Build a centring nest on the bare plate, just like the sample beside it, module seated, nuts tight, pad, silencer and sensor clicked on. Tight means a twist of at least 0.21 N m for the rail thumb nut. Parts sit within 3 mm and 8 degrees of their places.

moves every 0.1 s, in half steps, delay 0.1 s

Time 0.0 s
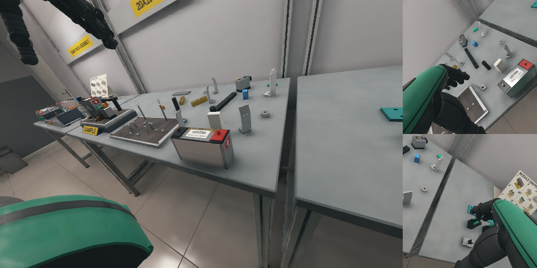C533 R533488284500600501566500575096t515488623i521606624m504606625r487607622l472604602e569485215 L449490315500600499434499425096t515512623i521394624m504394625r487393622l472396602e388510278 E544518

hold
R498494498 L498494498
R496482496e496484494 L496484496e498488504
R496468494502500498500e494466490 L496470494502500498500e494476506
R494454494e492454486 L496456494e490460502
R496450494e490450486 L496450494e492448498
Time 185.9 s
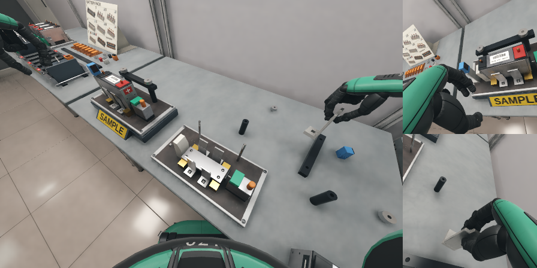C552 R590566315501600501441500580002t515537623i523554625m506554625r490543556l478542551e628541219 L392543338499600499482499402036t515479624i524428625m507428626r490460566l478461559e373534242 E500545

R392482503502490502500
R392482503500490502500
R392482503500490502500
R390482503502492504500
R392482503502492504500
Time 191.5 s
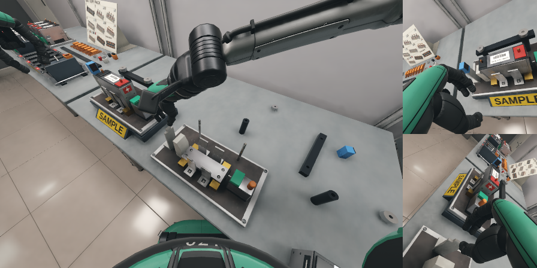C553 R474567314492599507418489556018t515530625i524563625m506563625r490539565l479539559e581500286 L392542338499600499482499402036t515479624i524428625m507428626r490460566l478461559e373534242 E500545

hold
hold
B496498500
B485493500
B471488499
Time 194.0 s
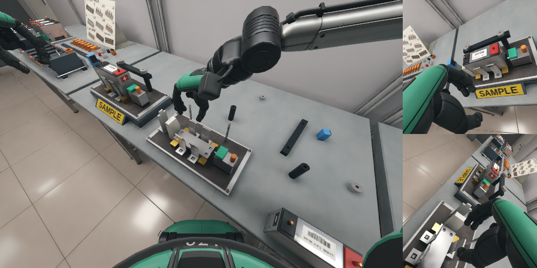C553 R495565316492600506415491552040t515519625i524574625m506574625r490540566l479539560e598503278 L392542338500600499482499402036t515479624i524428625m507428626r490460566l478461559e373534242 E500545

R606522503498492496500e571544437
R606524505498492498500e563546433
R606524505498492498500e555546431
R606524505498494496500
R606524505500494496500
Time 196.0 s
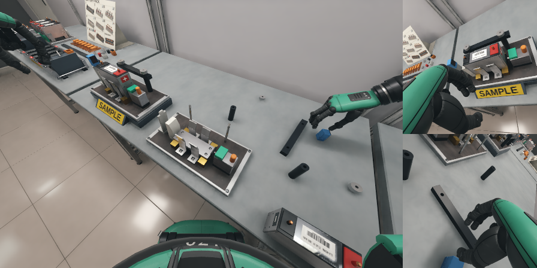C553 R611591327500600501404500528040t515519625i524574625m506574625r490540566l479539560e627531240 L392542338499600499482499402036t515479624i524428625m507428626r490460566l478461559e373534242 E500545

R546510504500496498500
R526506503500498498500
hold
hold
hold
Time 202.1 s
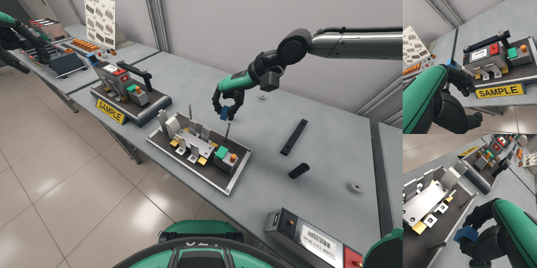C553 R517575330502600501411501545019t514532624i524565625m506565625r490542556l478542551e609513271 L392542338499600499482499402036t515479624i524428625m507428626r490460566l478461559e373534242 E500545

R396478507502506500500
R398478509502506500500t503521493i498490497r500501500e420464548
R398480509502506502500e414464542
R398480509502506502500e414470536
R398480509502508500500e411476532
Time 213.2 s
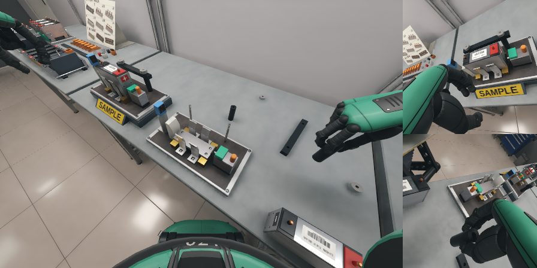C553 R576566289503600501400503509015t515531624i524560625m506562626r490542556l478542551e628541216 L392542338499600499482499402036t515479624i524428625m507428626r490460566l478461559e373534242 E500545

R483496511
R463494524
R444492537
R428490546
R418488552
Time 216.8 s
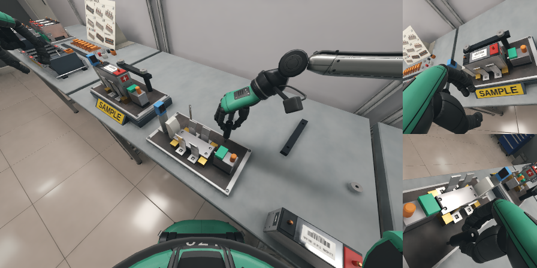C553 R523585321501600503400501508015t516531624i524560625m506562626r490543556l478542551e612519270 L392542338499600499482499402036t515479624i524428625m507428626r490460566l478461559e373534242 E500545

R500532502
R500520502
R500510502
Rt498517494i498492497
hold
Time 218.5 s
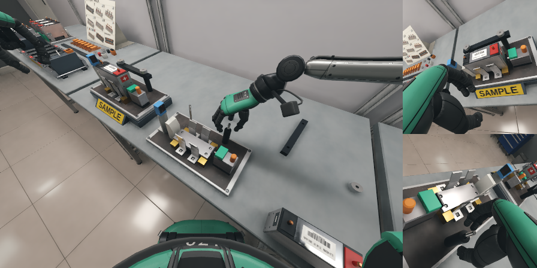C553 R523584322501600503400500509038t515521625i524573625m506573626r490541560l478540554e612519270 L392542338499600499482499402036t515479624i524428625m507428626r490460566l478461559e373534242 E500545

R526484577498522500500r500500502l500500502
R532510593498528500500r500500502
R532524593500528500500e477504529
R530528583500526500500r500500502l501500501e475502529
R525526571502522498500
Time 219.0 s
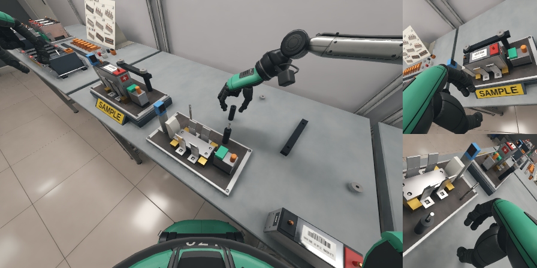C553 R529580341501600501404501528039t515520625i524573625m506574626r490541565l478540558e608518274 L392542338499600499482499402036t515479624i524428625m507428626r490460566l478461559e373534242 E500545

R521522557502516498500l500500501
R514514541502512500500l500499501
R509508522
hold
hold
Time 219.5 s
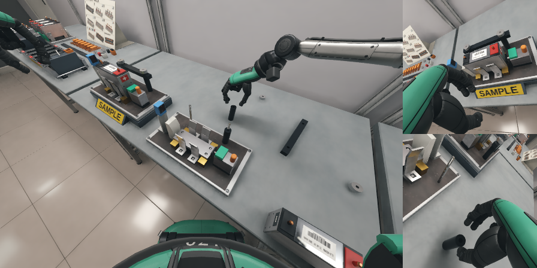C553 R533585354501600501409501541039t515520625i524573625m506574626r490541566l479539560e604520279 L392542338499600499482499402036t515479624i524428625m507428626r490460566l478461559e373534242 E500545

hold
R500514500500502498500
R500528500498502498500
R502538498
R502538500
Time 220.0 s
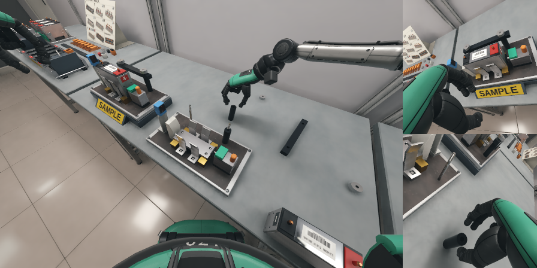C553 R533587355502600501409501542039t515520625i524573625m506574626r490541566l479539560e603521280 L392542338499600499482499402036t515479624i524428625m507428626r490460566l478461559e373534242 E500545

R502534500
R500526500e496504504
R500516498
hold
hold
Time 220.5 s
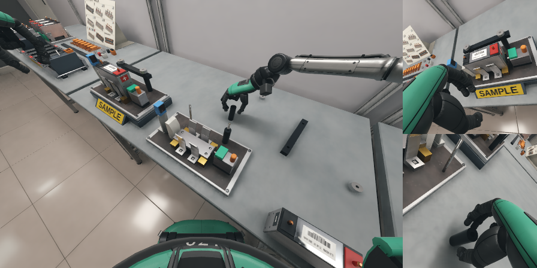C553 R533596355502600501409502542039t515520625i524573625m506574626r490541566l479539560e602523281 L392542338499600499482499402036t515479624i524428625m507428626r490460566l478461559e373534242 E500545

hold
Rt500506499i500495500m500494499
R498498498
Rt500505500i500495500m500494500
Rt500503500i500495500m500495500
Rt500503500i500495500m500495500
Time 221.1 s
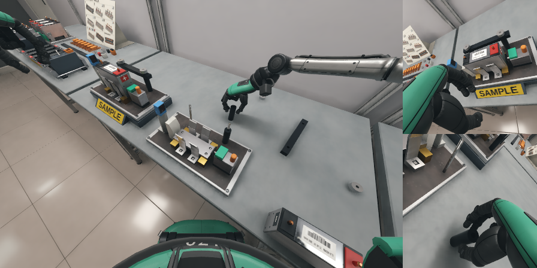C553 R533596354502600501409502542027t515526624i524568625m506567625r490541566l479539560e603523281 L392542338499600499482499402036t515479624i524428625m507428626r490460566l478461559e373534242 E500545

Rt500504500i500495500m500495500
Rt500504500i500495500m500495500
Rt500504500i500495500m500499500
Rt500499500i500495500
Ri500495500m500501500
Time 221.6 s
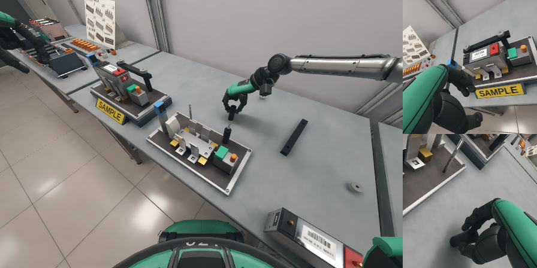C553 R533596354502600501409502542018t515529625i524561626m506563626r490541566l479539560e603523281 L392542338499600499482499402036t515479624i524428625m507428626r490460566l478461559e373534242 E500545

Rt500507498i499498499m500495498r500500499
Rt501514497i499497498m500493498r500500497l501500497
Rt501510498i499499499m500495499
Rt501510498i499496499m500495498r500500497
Rt501511497m499493497r500500497l501500497
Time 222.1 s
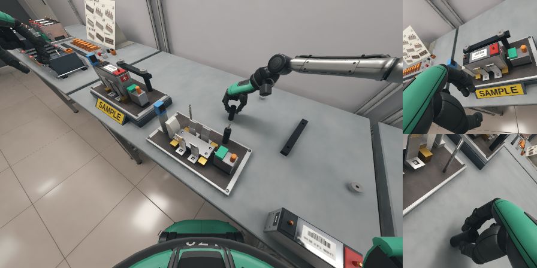C553 R533596354502600501409502542016t515530624i524560625m507562626r490541564l479539557e603523281 L392542338499600499482499402036t515479624i524428625m507428626r490460566l478461559e373534242 E500545

R500496500t501512497i499494498
R500480500i499495498r500500497
R500464500r500500497l500500498
R500456500t501513496i499494498m500492497
R500460500t500512496i499495498m500493497r500501497l500501498
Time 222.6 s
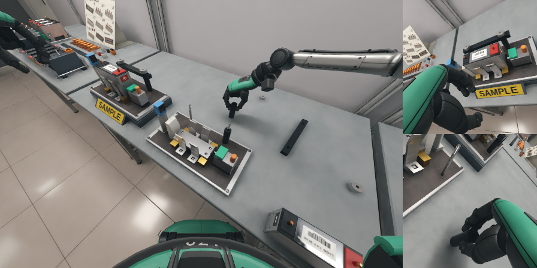C553 R533591354502600501409502542015t516531624i523559625m506562625r491540559l479539554e603522280 L392542338499600499482499402036t515479624i524428625m507428626r490460566l478461559e373534242 E500545

R500474500t500514496i499494498m500492497
Rt500515495i499493497m500491496
Rt500516495r499501499l500501499
Ri499493498r499501499
R498496498
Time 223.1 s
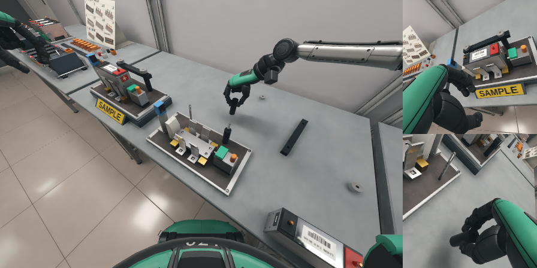C553 R533587354502600501409502542015t515531624i524559625m506562625r490542557l479540552e603520280 L392542338499600499482499402036t515479624i524428625m507428626r490460566l478461559e373534242 E500545

R482486495
R462474492r500501499l500501500
R441462487e481468511
R427452483e471460513
R419446480502502498500e465454514
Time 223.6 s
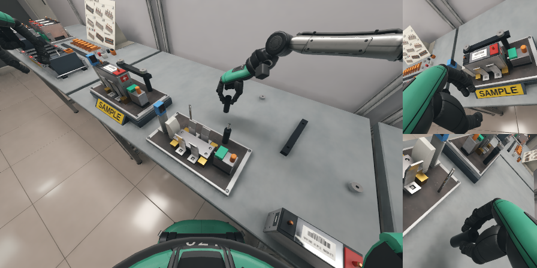C553 R523581352502600501409502542015t515531624i524559625m506562625r490543556l478541551e601517281 L392542338499600499482499402036t515479624i524428625m507428626r490460566l478461559e373534242 E500545

R413444480e459456516
R409440480502502500500e453456516
R411444480e451458514
R417452480502502500500
R427460484
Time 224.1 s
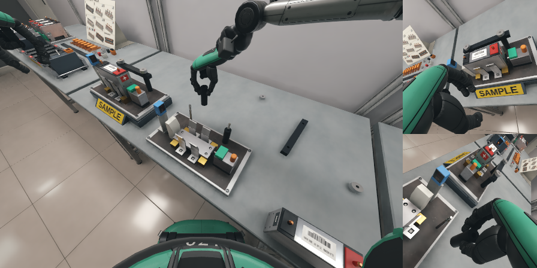C553 R500567346503600502410502543015t515531624i524559625m506562625r490543556l478542551e589505285 L392542338499600499482499402036t515479624i524428625m507428626r490460566l478461559e373534242 E500545

R445484487
R466502494502502502500
R484506497
hold
hold
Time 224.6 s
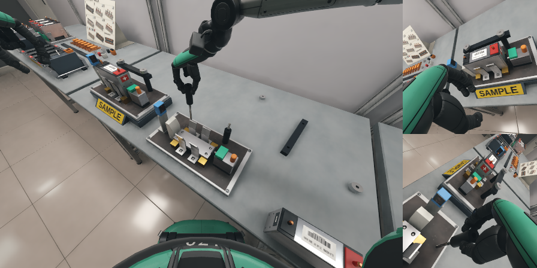C553 R489564343502600504411501545015t515531624i524559625m506562625r490543556l478542551e581501287 L392542338499600499482499402036t515479624i524428625m507428626r490460566l478461559e373534242 E500545

hold
R502500500498500502500
R502502500
R502508500498500502500
R502516498
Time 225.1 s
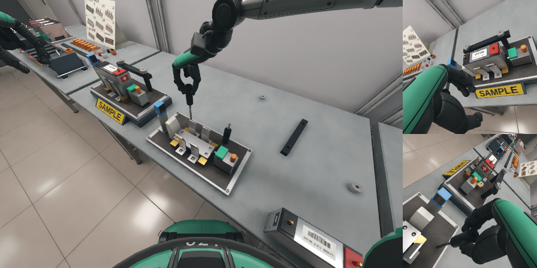C553 R489565343501600503411500545015t515531624i524559625m506562625r490543556l478542551e581502287 L392542338499600499482499402036t515479624i524428625m507428626r490460566l478461559e373534242 E500545

R502518498e498502502
R500514500e496500502
R500506500e498502502
hold
hold
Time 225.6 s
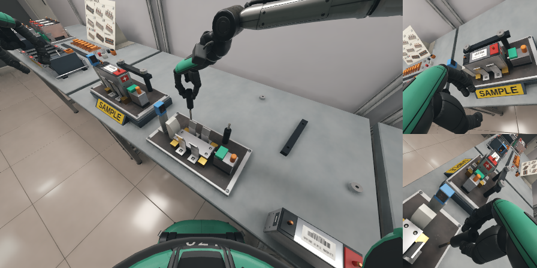C553 R490569343501600502410500545015t515531624i524559625m506562625r490543556l478542551e581503288 L392542338499600499482499402036t515479624i524428625m507428626r490460566l478461559e373534242 E500545

hold
hold
R500516500
R500538500
R502550500e494512508
R502554500
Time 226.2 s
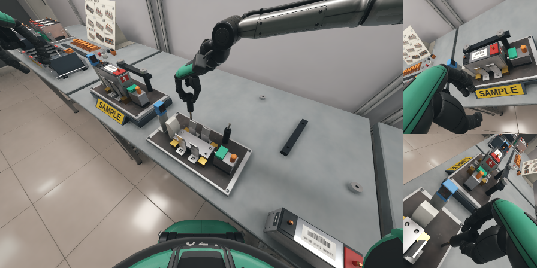C553 R489574343501600502410500545015t515531624i524559625m506562625r490543556l478542551e581505288 L392542338499600499482499402036t515479624i524428625m507428626r490460566l478461559e373534242 E500545

R500556500
R502556502
R502548502
R504542502
R502532502e490508506
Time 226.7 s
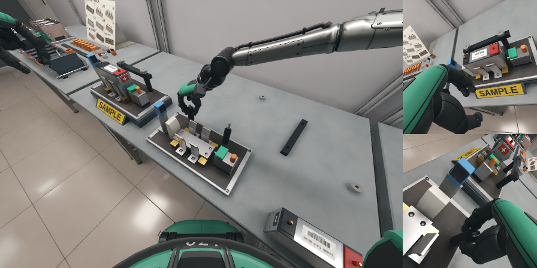C553 R489588343501600502410500544015t515531624i524559625m506562625r490543556l478542551e579510291 L392542338499600499482499402036t515479624i524428625m507428626r490460566l478461559e373534242 E500545

R502522502
R502510502
R504506502
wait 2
Rt500508498i499497499m500495498
Rt500501500i500500501m500499500
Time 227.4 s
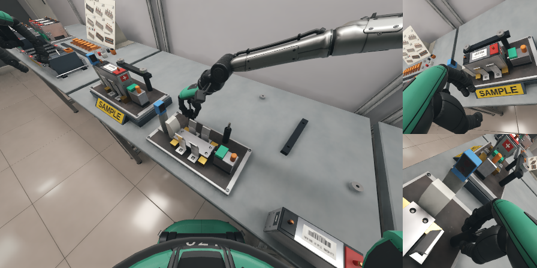C553 R489592343500600502410499544015t516531624i524559625m506562625r490543556l478542551e578511292 L392542338499600499482499402036t515479624i524428625m507428626r490460566l478461559e374534243 E500545

R504504502t500499500i500501500m500501500
R502502502t500498500i500501500m500502500
Rt500498500i500501499m500502500
R502492500t500498500i500502500m500503500
R502474498t499492500i500511499m500508500r500500503l500499501
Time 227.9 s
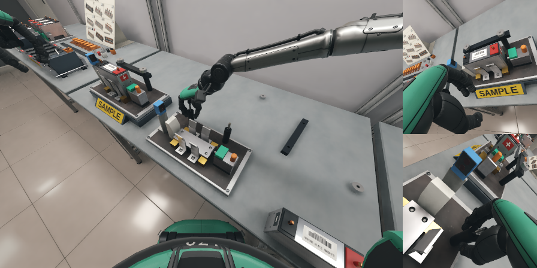C553 R490592343501600502410500544020t516528624i524562626m506565625r490543556l478542551e578511292 L392542338499600499482499402036t515479624i524428625m507428626r490460566l478461559e373534242 E500545

R500450498t499491500i500515499m500509500r500499504l501498505
R498426498i499512500r500497505l500499504e507470486
R504412496t500497500i499504500r500498505l500499503e513464479
R534422490500502500500r500500504l500500502
R567446483498506500500i500498500r500501503
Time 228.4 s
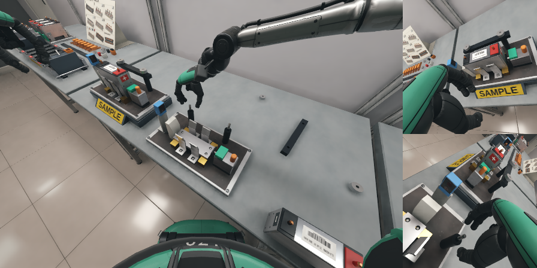C553 R491575343501600503411499545041t515519624i523576625m506574625r490540562l478540556e581505289 L392542338500600499482499402036t515479624i524428625m507428626r490460566l478461559e374533242 E500545

R591480482498508500500r500500502l501500502
R603514481498508500500r500500502e576508450
R605532481498508498500l500500502e572514448
R605532481500508498500r500500501e569520445
R603532479498508498500e571540442
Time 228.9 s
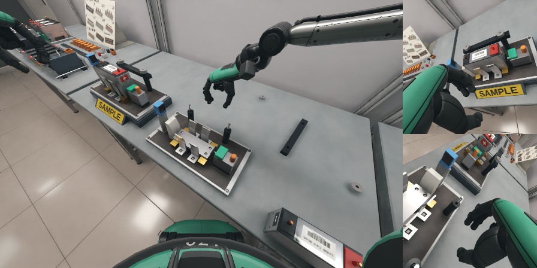C553 R514574340501600502414500551040t515519624i524574625m506574625r490541566l479540558e600505277 L392542338500600499482499402036t515479624i524428625m507428626r490460566l478461559e373534242 E500545

R603530479498508500500e567552441
R605532479498508500500l501499501e563558435
R605532481500508498500e555554431
R605532481500508498500
R603530481498508498500
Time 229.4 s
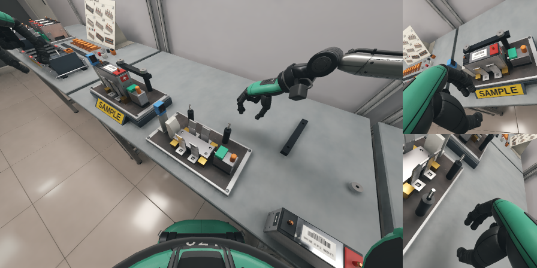C553 R546584335502600502419500558040t515519624i524574625m506574625r490541566l479539560e618519260 L392542338500600499482499402036t515479624i524428625m507428626r490460566l478461559e373534242 E500545

R605530481498508498500
R603530483498508500500
R605530481500508500500
R605530481500508498500
R595528483500508498500
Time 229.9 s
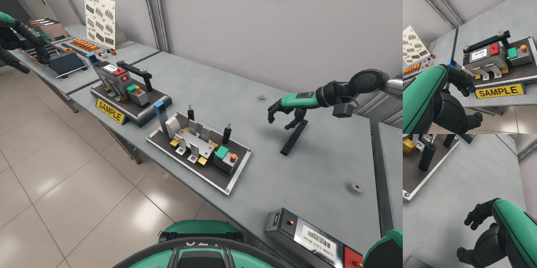C553 R575592331502600501423501564040t515519624i524574625m506574625r490541566l479539560e627529242 L392542338500600499482499402036t515479624i524428625m507428626r490460566l478461559e373534242 E500545

R583524486498506500500
R568520489498504500500
R548514492500504498500
R524506497
R508502498
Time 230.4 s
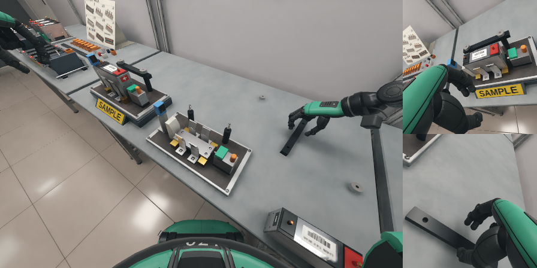C553 R594598329503600500427502568040t515519624i524574625m506574625r490541566l479539560e628534234 L392542338499600499482499402036t515479624i524428625m507428626r490460566l478461559e373534242 E500545

R500500500
hold
hold
hold
R500516500
R498534500500502502500
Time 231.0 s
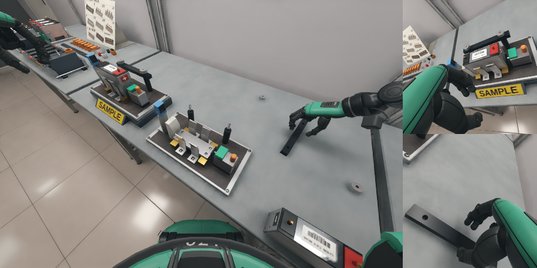C553 R594598329503600500427502568040t515519624i524574625m506574625r490541566l479539560e628534233 L392542338499600499482499402036t515479624i524428625m507428626r490460566l478461559e373534242 E500545

R500542500
R502536500
R500520500
hold
hold
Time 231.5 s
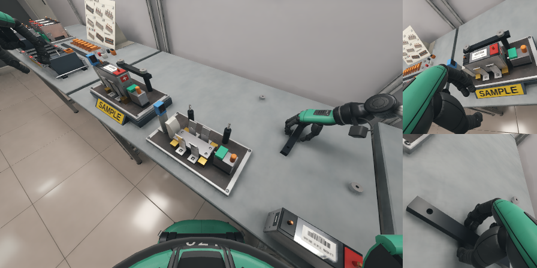C553 R594606329502600500427501568040t515519624i524574625m506574625r490541566l479539560e628534235 L392542338499600499482499402036t515479624i524428625m507428626r490460566l478461559e373534242 E500545

Rm500501500
Rt500503500i500498500m500497500
Rt500505500i500496500m500495500
R498500498i500496500
Rt500505500i500496500m500495500
Rt501505500i500496500m500495500
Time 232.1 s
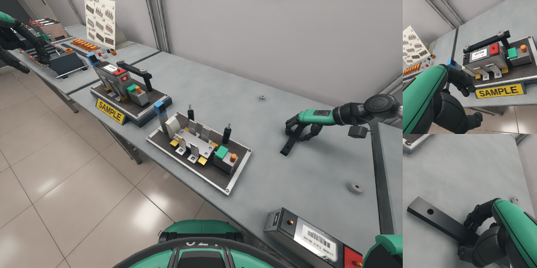C553 R594606329502600500427501568033t514522624i524571625m506569625r490541566l479539560e628534235 L392542338499600499482499402036t515479624i524428625m507428626r490460566l478461559e373534242 E500545

Rt501505500i500496500m500495500
Rt500505500i500496500m500495500
Rt500505500i500496500m500499500
R500500500t500505500i500496500
Rt500501499i500495500
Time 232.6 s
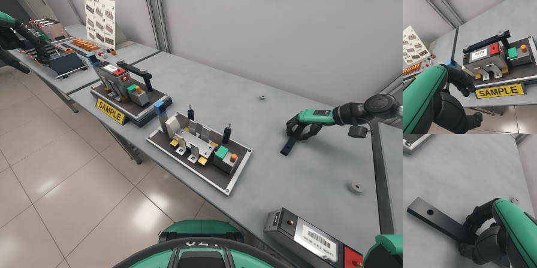C553 R594606329502600500427501568022t515528625i524565625m506565626r490541566l479539560e628534235 L392542338499600499482499402036t515479624i524428625m507428626r490460566l478461559e373534242 E500545

Rt501505499i500498500m500496499
Rt501513496i499495498m500492497r500500498l500500498
Rt502521494i498492497m499489496r500500497
Rt502522493i498491497l501500497
Ri499490497m499489496r500500497l501501497
Rr500500497
R500496500r500500497l500500498
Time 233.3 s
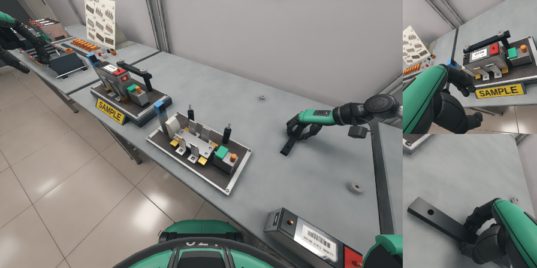C553 R594606329502600500427501568019t515530624i523564625m506564625r490540563l479539557e628534235 L392542338499600499482499402036t515479624i524428625m507428626r490460566l478461559e373534242 E500545

R500480500r500500497l500500498
R500460500
R500434502m500489495r500501497l500501498
R500418500
R498416500
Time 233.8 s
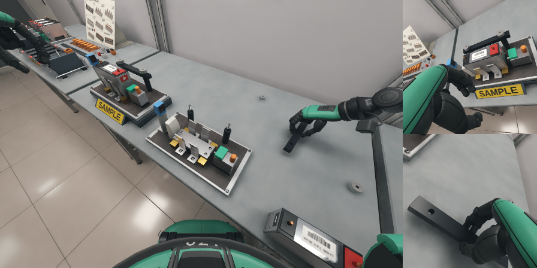C553 R594601328502600500427501568019t515530624i524563625m506563626r490540559l479540554e628534233 L392542338499600499482499402036t515479624i524428625m507428626r490460566l478461559e373534242 E500545

R498426498500498500500r499501498l500501499
R500440500
R500454500
R498472500
hold
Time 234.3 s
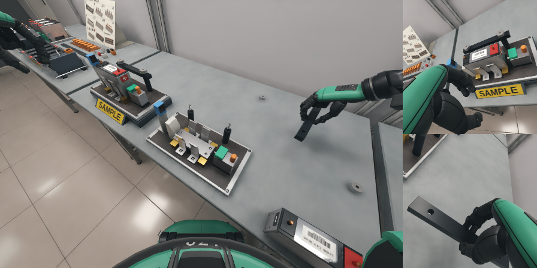C553 R594582329502600501427501568019t515529624i524563625m506563626r490542556l478541552e628533232 L392542338499600499482499402036t515479624i524428625m507428626r490460566l478461559e373534242 E500545

hold
hold
R490478500500506500500
R474462501500512500500
R454462502500520498500
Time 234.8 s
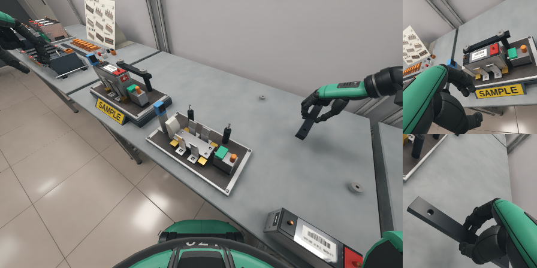C553 R593580329502600500428501569019t515529624i524563625m506563626r490542556l478541552e628533232 L392542338499600499482499402036t515479624i524428625m507428626r490460566l478461559e373534242 E500545

R438470503500528498500
R426478504500532500500
R420484504500534500500
R420488506500536500500
R420490506500538500500
